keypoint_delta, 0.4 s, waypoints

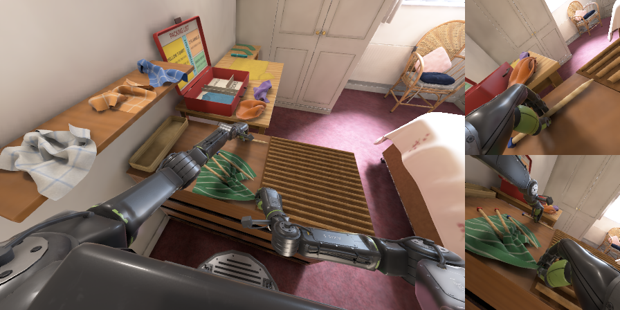R 100 589 260, -21 91 34, 18 -31 93, 0, tips 15 45 122, 21 56 125, 4 56 124, -13 52 122, -28 54 109. L 65 605 635, 18 96 23, -40 28 -87, 7, tips 16 -34 125, 21 -56 126, 4 -55 126, -13 -53 122, -28 -51 110. Base. Head 12 50. Camera 1316, 0 77 64, 100 0 0

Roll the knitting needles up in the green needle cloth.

R500500500500500500500500500t502510496i500492497m500498499r500500500l500500500 L499503500502497506496501494t500485495i499508497m500504498r500502499l500500500 B500500500 E499500
